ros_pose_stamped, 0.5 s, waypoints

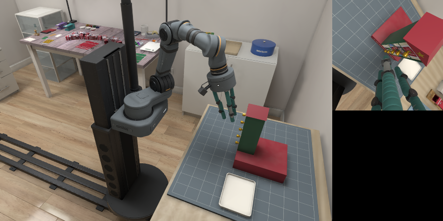R 504 -8 211, 35 0 -94, 94 0 35, 36. Base. Camera 561 -795 804, -32 73 -61, 92 40 0
pose: {position: {x: 0.5038, y: -0.0081, z: 0.2113}, orientation: {x: 0.695, y: 0.696, z: 0.126, w: 0.127}}
gripper: {position: 0.0364}
base: {forward: 0.0000, left: 0.0000, turn_left: 0.000}

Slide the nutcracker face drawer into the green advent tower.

pose: {position: {x: 0.4319, y: -0.0089, z: 0.2397}, orientation: {x: 0.695, y: 0.697, z: 0.126, w: 0.123}}
gripper: {position: 0.0894}
